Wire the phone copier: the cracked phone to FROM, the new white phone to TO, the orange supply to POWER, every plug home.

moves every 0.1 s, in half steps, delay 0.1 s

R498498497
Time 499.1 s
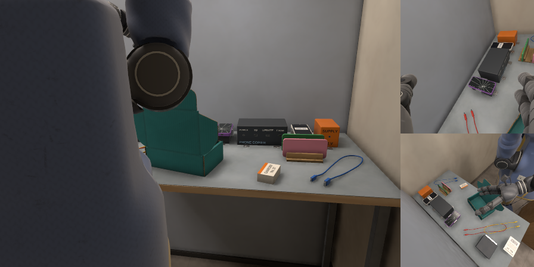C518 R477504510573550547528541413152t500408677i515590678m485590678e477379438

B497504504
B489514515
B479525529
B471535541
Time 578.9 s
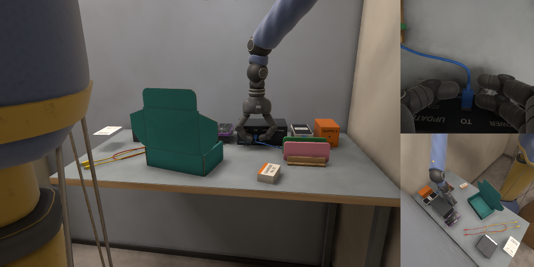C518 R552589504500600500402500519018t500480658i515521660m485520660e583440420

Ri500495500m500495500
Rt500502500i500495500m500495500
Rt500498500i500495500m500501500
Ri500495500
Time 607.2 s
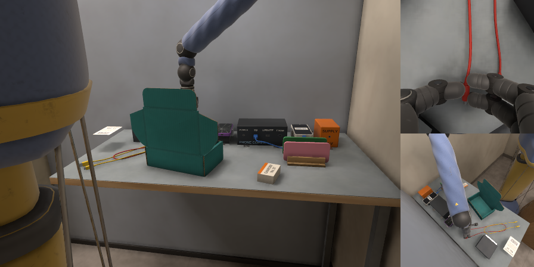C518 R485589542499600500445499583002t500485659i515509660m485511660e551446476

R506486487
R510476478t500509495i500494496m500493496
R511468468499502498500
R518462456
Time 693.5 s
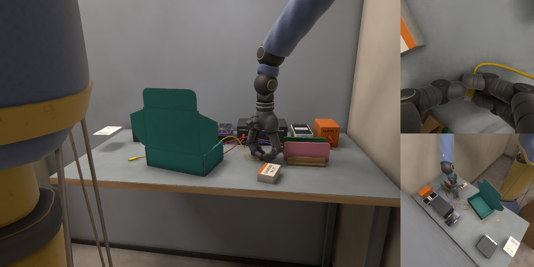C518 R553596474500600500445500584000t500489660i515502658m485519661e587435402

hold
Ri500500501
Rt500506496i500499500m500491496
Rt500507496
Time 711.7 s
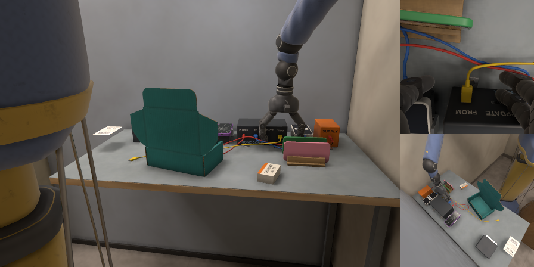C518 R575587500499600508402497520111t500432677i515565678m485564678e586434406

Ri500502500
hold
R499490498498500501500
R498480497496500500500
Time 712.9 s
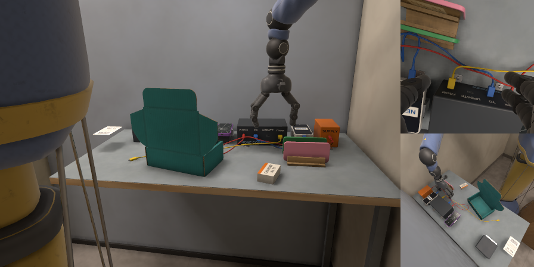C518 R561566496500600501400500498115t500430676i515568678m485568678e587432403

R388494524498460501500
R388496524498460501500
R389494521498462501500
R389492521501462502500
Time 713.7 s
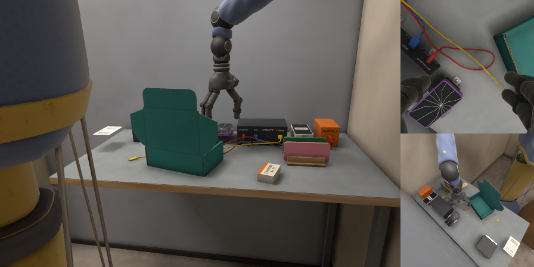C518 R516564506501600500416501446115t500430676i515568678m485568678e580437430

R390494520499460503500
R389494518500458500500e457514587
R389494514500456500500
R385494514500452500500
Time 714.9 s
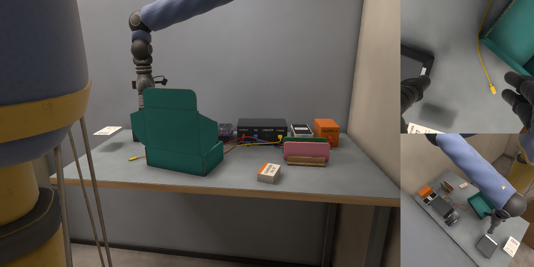C518 R440564511500600500522500402115t500430676i515568678m485568678e537446489

R427552472501452502500e442528543
R452548475502466503500e466530521
R475538478502478503500e485522507
R485530483501486502500
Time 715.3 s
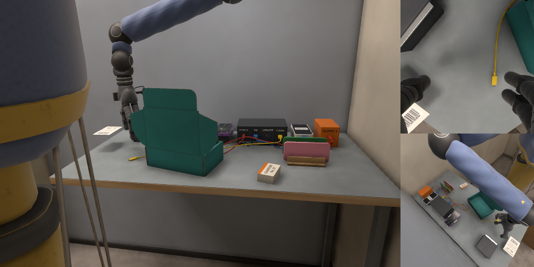C518 R427574507500600501551501414115t500430676i515568678m485568678e527450496

R489518490501492502500
R494506494
R498498497
hold
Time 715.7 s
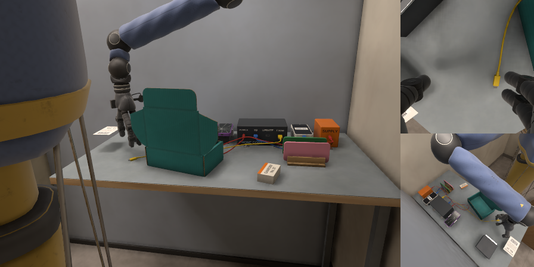C518 R425579505499600501557502418115t500430676i515568678m485568678e525452497

hold
R501504495
R504514491
R505522485502502499500
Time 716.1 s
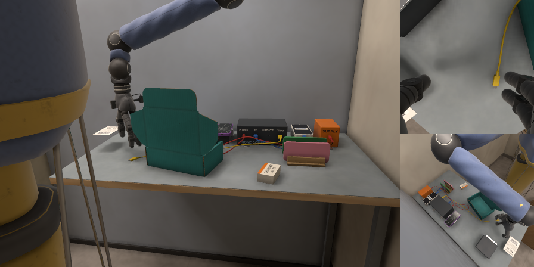C518 R425581504499600501557502418115t500430676i515568678m485568678e525453496

R506528482
R506532482500502500500
R505530485500502500500
R503524489
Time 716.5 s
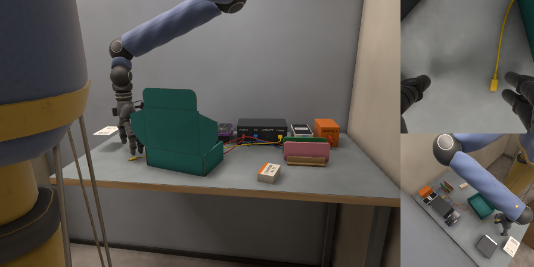C518 R427588501499600501555502417115t500430676i515568678m485568678e526458496

R501518495
R499512498
R498508497
hold
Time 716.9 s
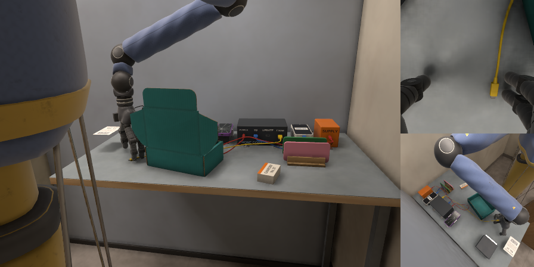C518 R427591501499600502555502417115t500430676i515568678m485568678e525459495

R501500497
hold
hold
R496496500t500505500i500496500m500494500
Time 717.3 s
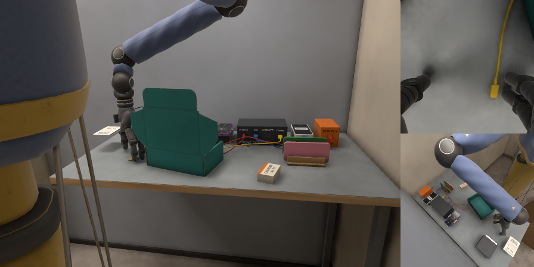C518 R427592501499600502555502417115t500430676i515568678m485568678e525460495

R495496503t500513500i500488500m500487500
R493496507i500488500m500487500
R491498508i500488500m500487500
R491498508t500504500i500495500m500502500
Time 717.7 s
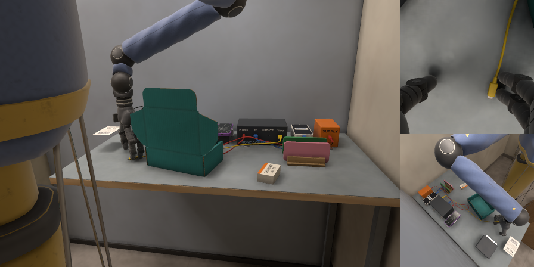C518 R426591502499600502555502417093t500442676i515557678m485557678e525460496

R494498509t500503500i500495500
R492496510t500505500i500496500
R492496510t500500501i500494500m500490500e488494507
R493498507t500501500i500494500m500487500e494492506
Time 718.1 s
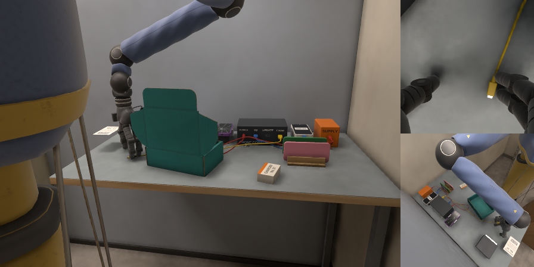C518 R424592505499600501555502417086t500446677i515552678m485558678e522459497

R493498507i500494500m500487500e497500502
R493496504t500502500i500494500m500492500
R495498503t500503500i500494500m500493500
Rt500502500i500502500m500504500
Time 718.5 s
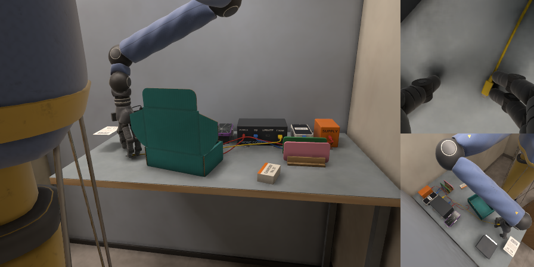C518 R424591506499600501555502417078t500446677i515548678m485547678e521459498

Ri500503500
Ri500504500m500506501
Rm500504501
hold
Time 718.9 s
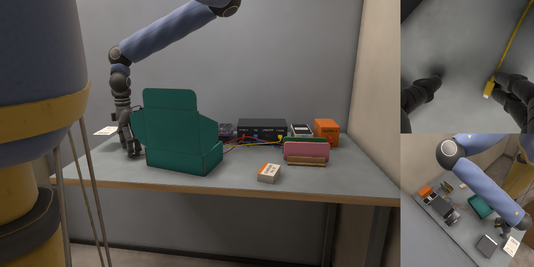C518 R423592506499600501555502417082t500448677i515552678m485552678e521459498

Rt500505499m500496500
R501496495t500511490m500489492
R502496492500502500500t500512487m500489492
R503496489t500512484m500488485
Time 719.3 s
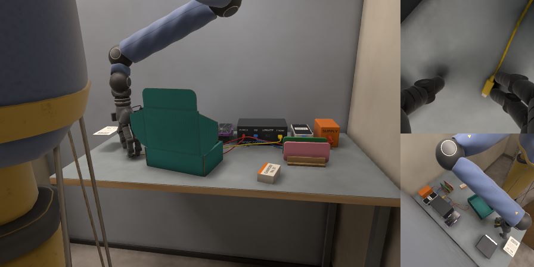C518 R424591506499600502555502417070t500456672i515552678m485545675e521459498

R504496488499502498500t500510490m500488487
R505498485m500489490
R505498485m500490496
R505496485m500494499
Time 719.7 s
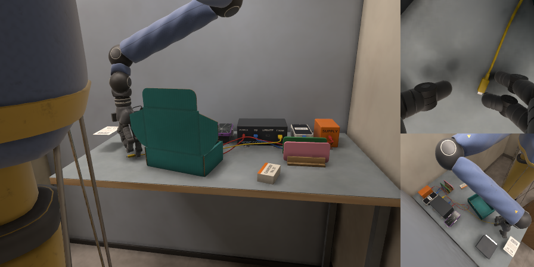C518 R425592504500600501554501416052t500468659i515552678m485531660e522459498

R505496485500502500500t500501500m500495500
R506496487t500502500
R506496487499502498500t500503500
R504496488t500503500
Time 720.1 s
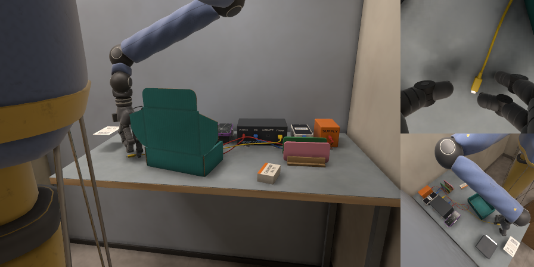C518 R426591501500600501553501415047t500469659i515552678m485525660e524459497

R502498487
R503498489500502500500t500502500
R504498491
R502496492
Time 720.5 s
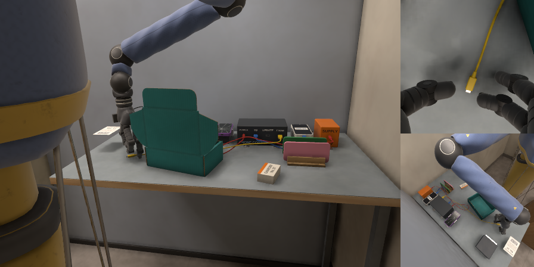C518 R427591499500600501552500415044t500472658i515552678m485525660e524459496

hold
Rt500491504i500497500m500498499
Rt500497502i500490499m500494497
R499498498t500498499i500492496m500499500
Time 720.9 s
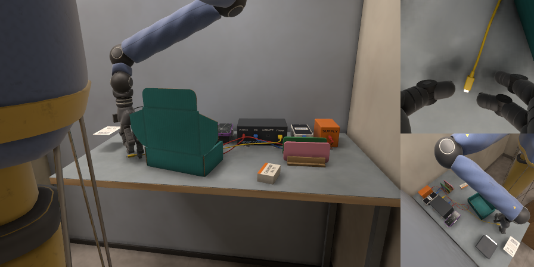C518 R427591499500600500552500415046t500468661i515549678m485523659e525459496

Rt500505497i500488486m500501501
Ri500489483
Rt500503500i500490487m500502501
Ri500490494
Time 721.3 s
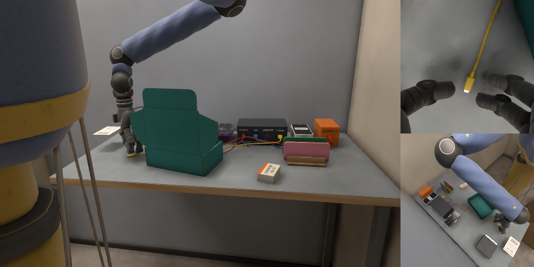C518 R428591499500600500552500415035t500472658i515535663m485524660e525459496

Rt500503500i500501501m500499500
R501498497500504500500t500499500i500499500m500499500
R502502496500512500500t500502500i500494499
R506508494500520500500i500493499
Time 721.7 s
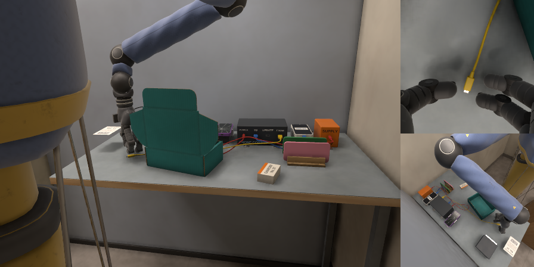C518 R428592499500600500549500413031t500473659i515530661m485523660e525460495

R509514495500526500500i500494499
R507516496500524500500t500501499i500499499m500498499
R502514496500514500500t500505497i500496498m500494498
R501510497500506500500t500499500i500499500m500499500
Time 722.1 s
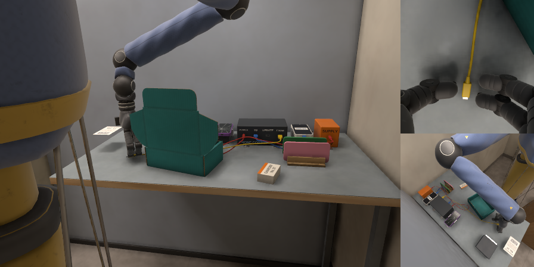C518 R429595498500600500535500406026t500475658i515525660m485522660e526462494

R501508497t500502499i500496499m500498499
R499504498t500498501i500500501m500503501
Rt500499501i500500501
R499498498
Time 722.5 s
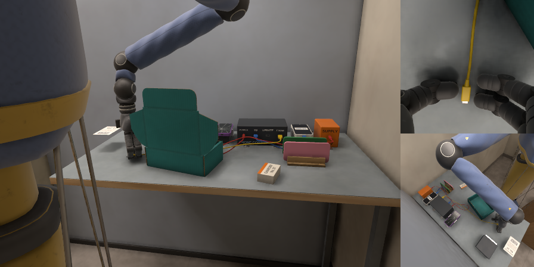C518 R430597498500600500534500406025t500476658i515523660m485522660e526463494

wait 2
Rt500505500i500495500m500495500
hold
Rt500505500i500495500
Rt500503500i500495500m500495500
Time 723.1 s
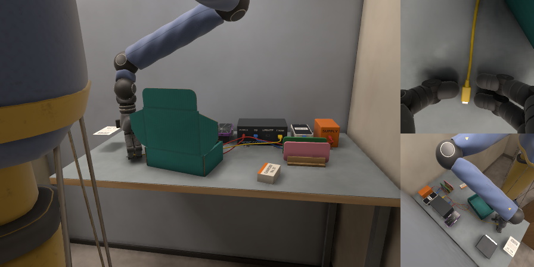C518 R430597498500600500534500406018t500479658i515520660m485519660e526463494

Rt500503500i500495500m500495500
Rt500503500i500495500
Rt500503500i500495500m500495500
Rt500504500i500495500m500499500
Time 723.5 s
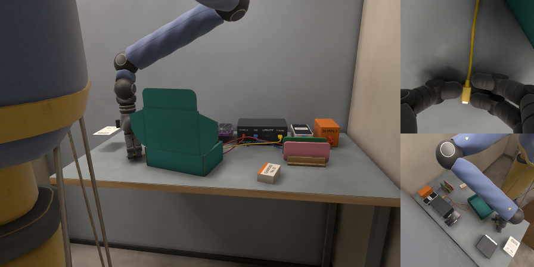C518 R430597498500600500534500406010t500482659i515515660m485514660e526463494

Rt500499500i500495500m500501500
Ri500495500m500501500
Rt500503498i500498499m500496499
Ri500499498
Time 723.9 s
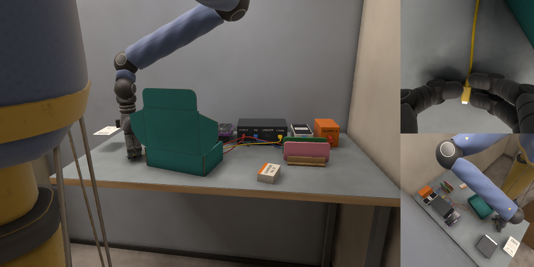C518 R430597498500600500534500406007t500482659i515509661m485514660e526463494

hold
Rt500504498
Ri500498499
hold
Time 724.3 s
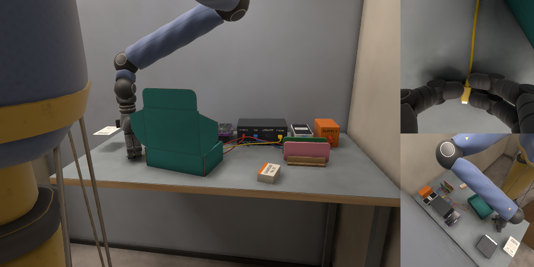C518 R430597498500600500534500406005t500484658i515510660m485513660e526463494

hold
R499490498
R499482498
R498476497e503484501
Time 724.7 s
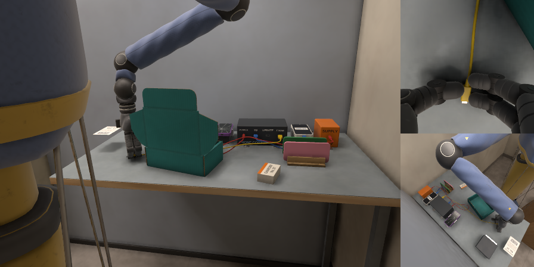C518 R430596498500600500534500406005t500484658i515510660m485513661e527462494

R498472497i500497499m500496498
R498466497t500504498
R499466498i500497498m500495497
R499478498t500505498i500496498
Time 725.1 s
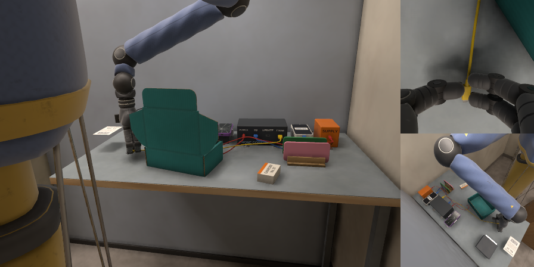C518 R430590498500600500534500406004t500485658i515510660m485513661e528459494

hold
R499496498t500506497i500495497m500494497
Rt500507497m500493497
Rt500507496
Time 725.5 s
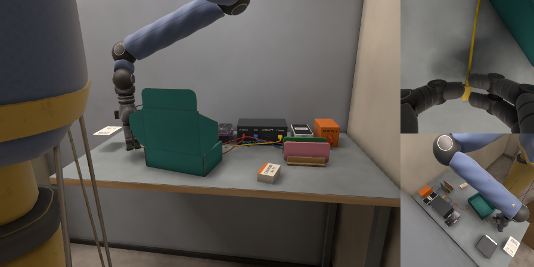C518 R430588498500600500534500406004t500485659i515510660m485513661e528458494

R505494504500506500500i500494497m500493496
R513490513500510500500
R521488522502516499500t500508495i500493496m500492495
R528486530502522499500
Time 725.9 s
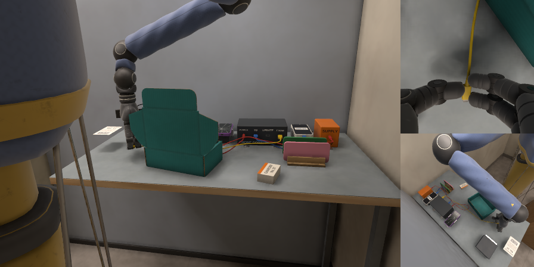C518 R431587500500600500530500405004t500485659i515510660m485513661e529457493

R540480543501534502500t500509494m500491495
R554476554502546503500
R565474552502554503500t500510494i500492495m500490495e559478455
R570474546503562505500e557476451
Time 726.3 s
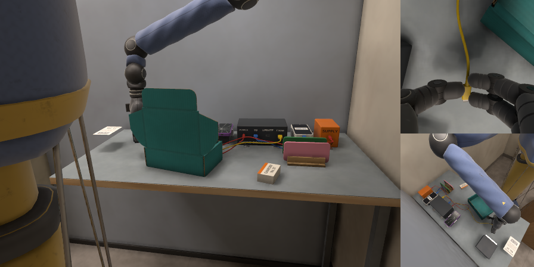C518 R442584511498600501500501400004t500485659i515510660m485513661e540453485

R571476539503564505500t500511493i500491494m500489494
R571480532503566505500
R573482523503566505500
R575484515501566506500t500513492i500490494m500488493
